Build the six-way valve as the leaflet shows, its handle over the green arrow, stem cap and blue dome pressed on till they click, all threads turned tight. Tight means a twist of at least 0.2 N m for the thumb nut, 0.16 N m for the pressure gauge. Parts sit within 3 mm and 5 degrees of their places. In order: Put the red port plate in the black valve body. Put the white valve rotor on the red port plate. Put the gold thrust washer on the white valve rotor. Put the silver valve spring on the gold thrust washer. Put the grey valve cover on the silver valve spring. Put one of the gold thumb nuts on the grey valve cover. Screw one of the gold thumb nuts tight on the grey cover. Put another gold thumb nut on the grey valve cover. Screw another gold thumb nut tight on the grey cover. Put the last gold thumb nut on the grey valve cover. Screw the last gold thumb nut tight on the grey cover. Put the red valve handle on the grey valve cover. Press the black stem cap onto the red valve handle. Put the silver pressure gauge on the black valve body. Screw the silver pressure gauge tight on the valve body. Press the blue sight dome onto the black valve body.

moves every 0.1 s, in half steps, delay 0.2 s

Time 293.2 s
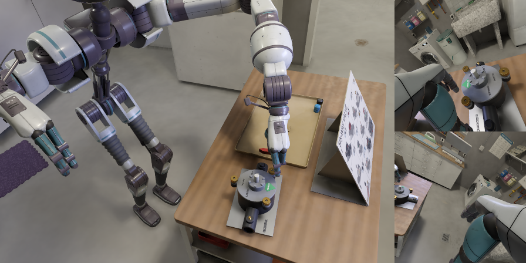C544 R399627370500600500578500437119t521486652i530630654m506630655e277626393 L544714425500600500490500600056t521493653i521388655m508446593e540620557

L518512534501438498500t500490500i500511500e503516524
L517510536501434498500t500491500i500511500e502512514
L517510541501428498500t500492500i500510500e502514510
L516512542501426498500t500501500i500502500e501516498
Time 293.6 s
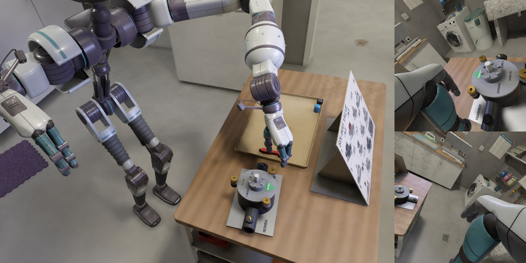C544 R399627370500600500578500437119t521486652i530630654m506630655e277627393 L547717432499600500450499587036t521480653i521402655m508446593e540623563

L518516543501426498500t501492498i501511498m500500498e500514487
L521514542502428496500t500501500i500503500m500500501e499512479
L519514541504428497500t500497500i500504500e500514475
L517514541503426499500m500499501e499514468
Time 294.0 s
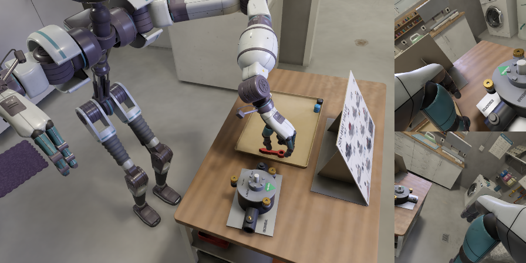C544 R399627370500600500578500437119t521486652i530630654m506630655e277626393 L550719440499600499414500551025t522474653i522411654m508446591e541625564

L519516541504426500500t501487498i502512498m500499498e498514461
L519514541504426500500t500499500i500501500m500499500e498516465
L519512541504428500500t500497500i500503500e497518467
L515512540504432500500t499504501i499495501e497518467
